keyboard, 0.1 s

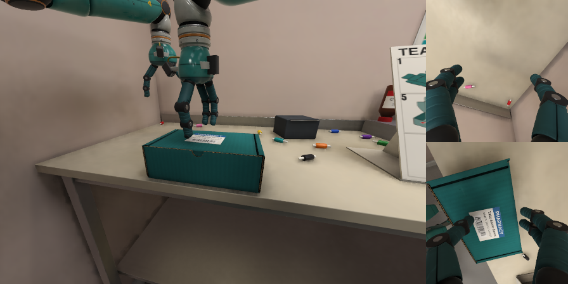R -30 65 322, 3 100 7, 40 -7 91, 80, tips 0 -49 145, 12 48 147, -12 48 146. L -168 -4 546, -1 100 6, -99 0 -15, 119, tips 0 69 146, 12 -68 147, -12 -68 147. Base. Head 22 19. Camera 162, 0 32 95, 100 0 0

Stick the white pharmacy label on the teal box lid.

R> d1 r3 w1 L> x1
